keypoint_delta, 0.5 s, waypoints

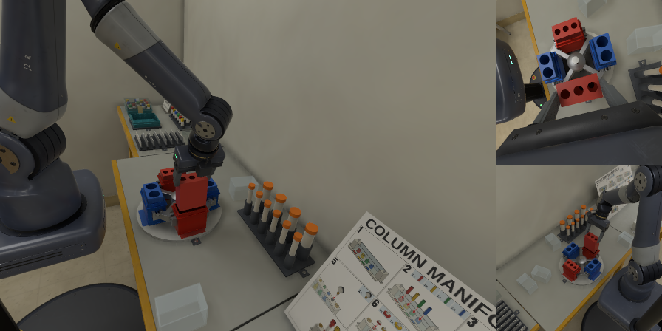R -95 374 540, -21 91 35, 86 0 51, 76. Base. Camera 1363, 7 50 86, 99 -15 0

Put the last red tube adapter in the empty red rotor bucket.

R499527501505499503495499497 B500500500
